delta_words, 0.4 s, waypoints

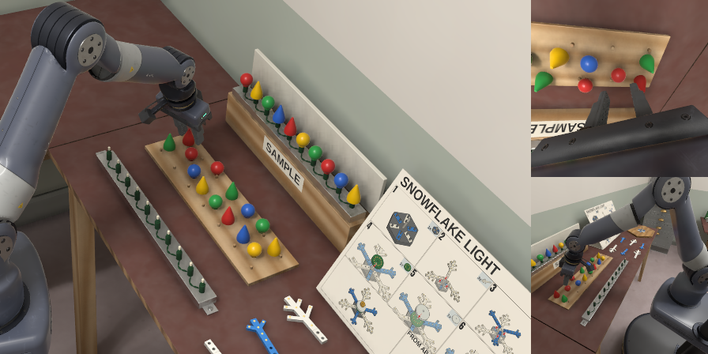R -27 1225 1504, 19 95 26, -81 0 59, 36. Camera 2113, 7 66 75, 99 -11 0

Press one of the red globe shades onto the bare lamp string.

R right 6 down 7 away 8 tipaway 0
